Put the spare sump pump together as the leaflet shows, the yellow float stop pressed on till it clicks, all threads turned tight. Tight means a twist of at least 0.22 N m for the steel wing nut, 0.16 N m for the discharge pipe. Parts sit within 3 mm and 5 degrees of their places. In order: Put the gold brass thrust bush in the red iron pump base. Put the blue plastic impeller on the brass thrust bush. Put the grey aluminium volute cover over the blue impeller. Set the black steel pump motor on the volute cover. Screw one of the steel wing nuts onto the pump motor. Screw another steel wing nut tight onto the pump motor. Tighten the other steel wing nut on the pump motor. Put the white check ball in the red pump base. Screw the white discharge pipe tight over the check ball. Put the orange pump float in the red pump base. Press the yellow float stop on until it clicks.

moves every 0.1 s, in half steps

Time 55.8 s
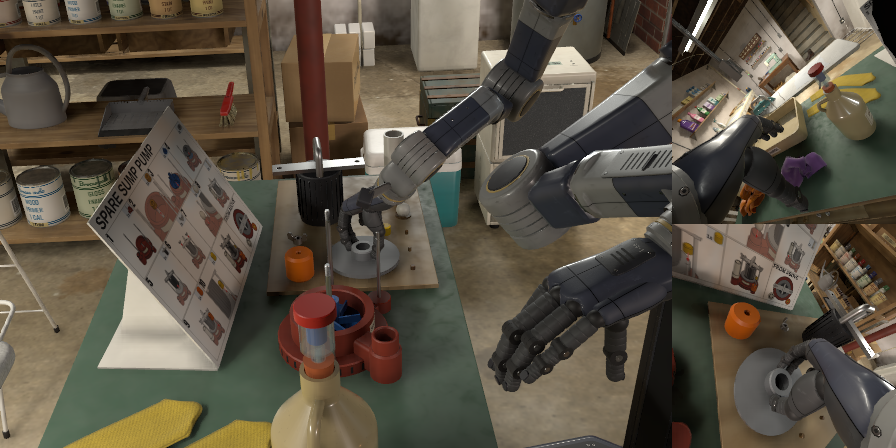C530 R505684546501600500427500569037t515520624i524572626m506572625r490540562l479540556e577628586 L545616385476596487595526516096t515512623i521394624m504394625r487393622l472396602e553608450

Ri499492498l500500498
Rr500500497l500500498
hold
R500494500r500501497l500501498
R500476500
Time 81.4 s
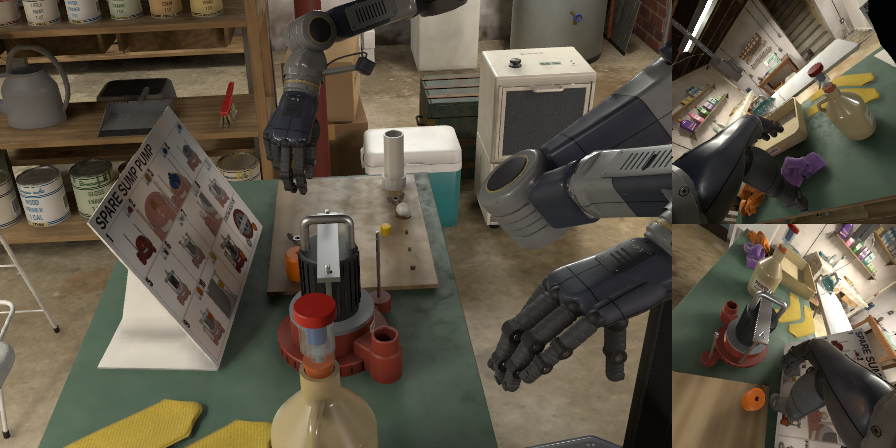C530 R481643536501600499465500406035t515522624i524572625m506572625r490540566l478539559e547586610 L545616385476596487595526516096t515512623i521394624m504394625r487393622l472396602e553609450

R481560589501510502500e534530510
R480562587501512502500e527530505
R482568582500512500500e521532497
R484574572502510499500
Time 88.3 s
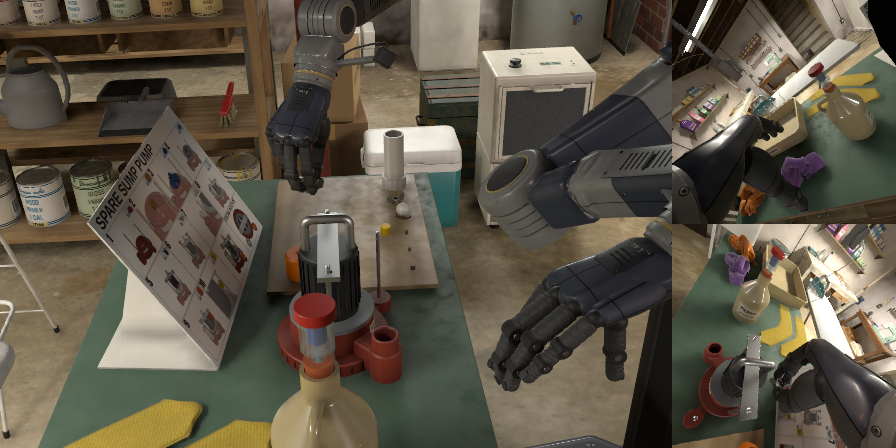C530 R486626500500600500457500410009t515532625i524557626m506557625r490543556l478542551e529573595 L545616385476596487595526516096t515512623i521394624m504394625r487393622l472396602e553609450

R523482400e458488423
R523492400e463492418
R521506405498498501500e469498417
R515536430e482516435
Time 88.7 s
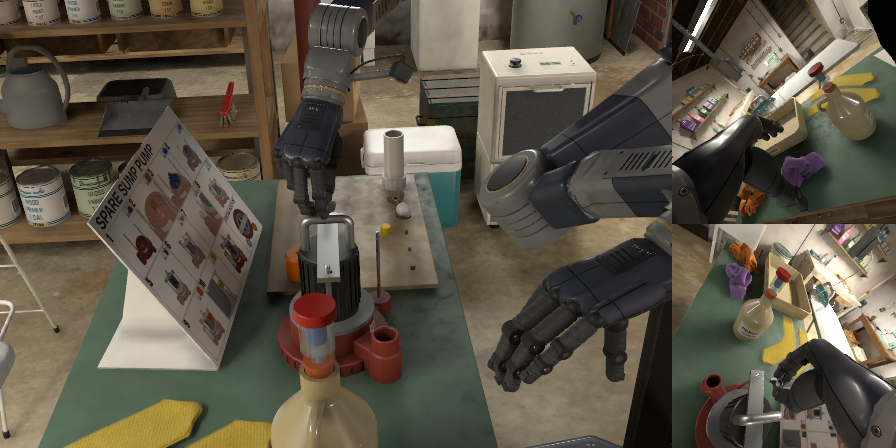C530 R490625478500600500458500409009t515532625i524557626m506557625r490543556l478542551e521571578 L545616385476596487595526516096t515512623i521394624m504394625r487393622l472396602e553608450

R509562463t501509497i499494497e495532462
R506564488t501511497i499493497m500496498
R503546501t501512497i498493497
R504522503t501510497i498494498r500500499
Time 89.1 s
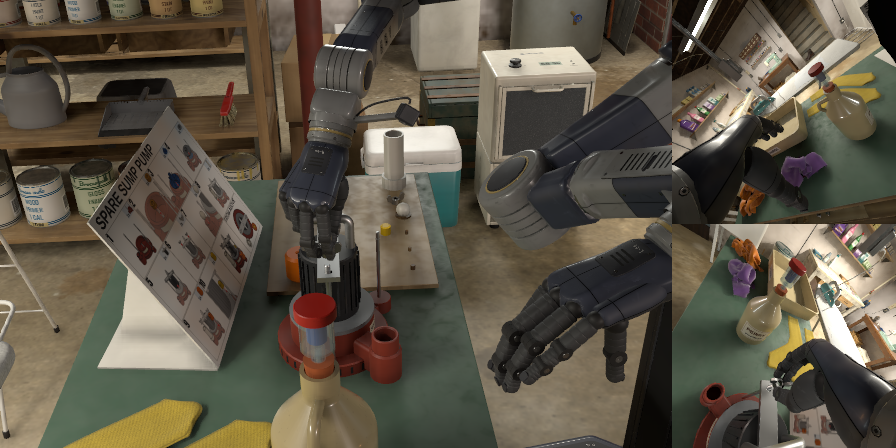C530 R491637473500600500458500409009t514533624i524556625m506557625r490543556l478542551e521577573 L545616385476596487595526516096t515512623i521394624m504394625r487393622l472396602e553608450

Rt501508498m500497499
R503498501501500502500
Ri499494498
Rl500500501
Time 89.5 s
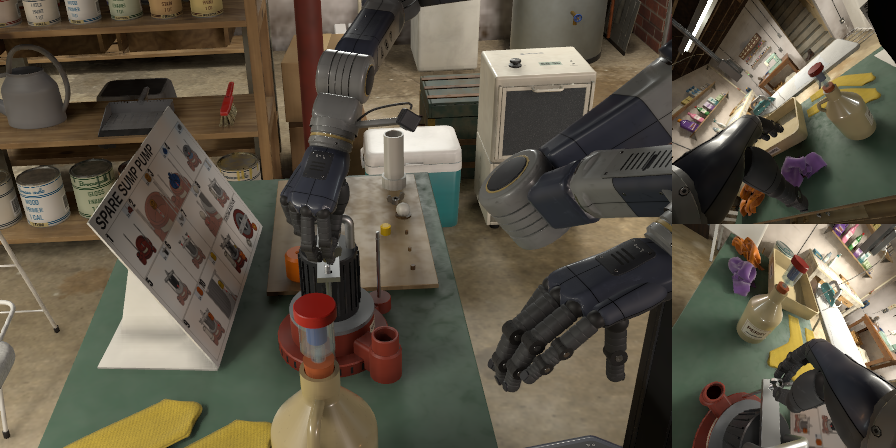C530 R491638473499600500458500409009t514532625i524557625m506557625r490543556l478542551e521577573 L545616385476596487595526516096t515512623i521394624m504394625r487393622l472396602e553608450

hold
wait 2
R502500504
hold
hold
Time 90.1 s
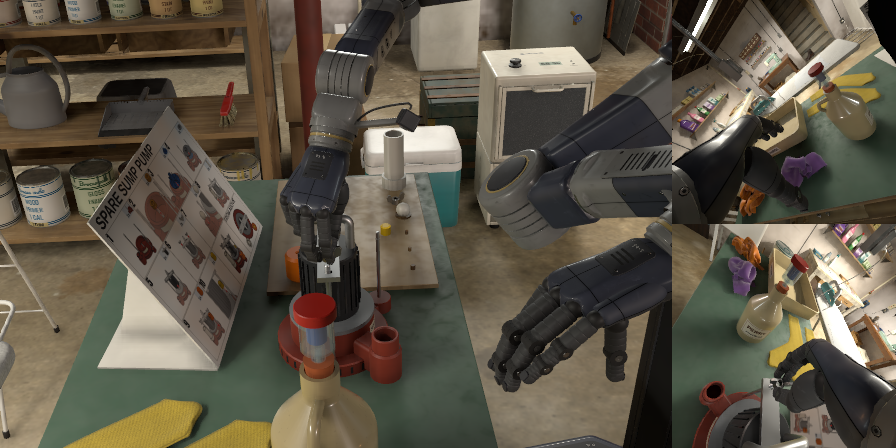C530 R491638473499600500458500409009t514532625i524557625m506557625r490543556l478542551e521577573 L545616385476596487595526516096t515512623i521394624m504394625r487393622l472396602e553608450

hold
R503500501
R503506501
R501510502
R502510504
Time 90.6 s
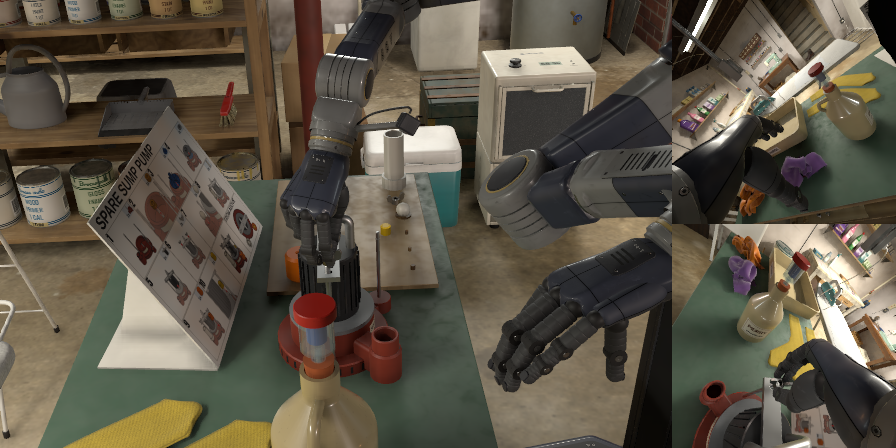C530 R491640473499600500458500409009t514532625i524557625m506557625r490543556l478542551e521578573 L545616385476596487595526516096t515512623i521394624m504394625r487393622l472396602e553608450

R504510503
R503510501
R503512501
R504512503t503509498
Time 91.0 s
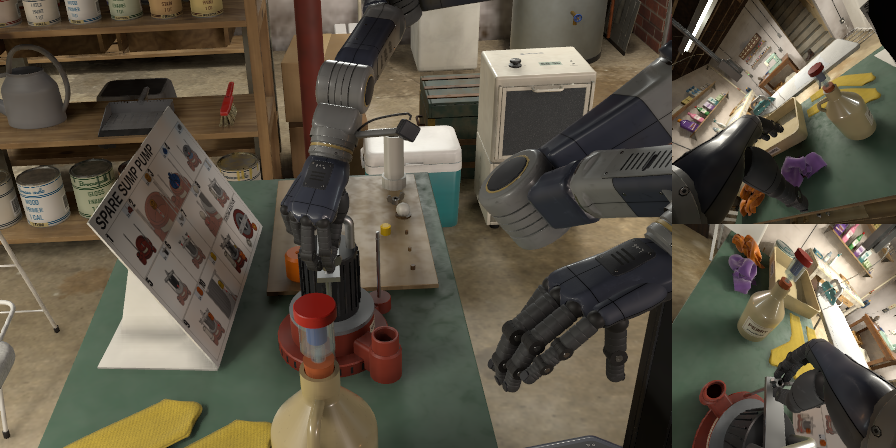C530 R491642473499600500458499409009t514533624i524557626m506558626r490543556l478542551e521580573 L545616385476596487595526516096t515512623i521394624m504394625r487393622l472396602e553608450

R504506503t503510497i499493497m500496498
Rt503511497m499494497
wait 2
R504500503t501506499i499496499m500497499
R504498503t500501500i500499500m501499500
R503498501t500499500i500501500m501501500
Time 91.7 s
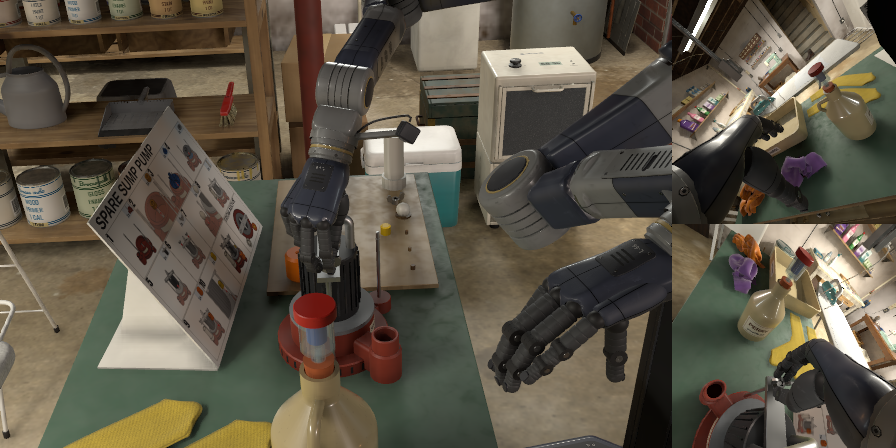C530 R491642473499600500458499409010t514533625i525557625m506558626r490543556l478542551e521580573 L545616384476596487595526516096t515512623i521394624m504394625r487393622l472396602e553608450

R502500499t500497500i500503500m500502500
R501500497t501496500i500504500m500504500
R499498494t501494500i500508500m500507500r500499501l500499501
R506496484500500500500t501489500i500514500m500513500r500499502l500500503
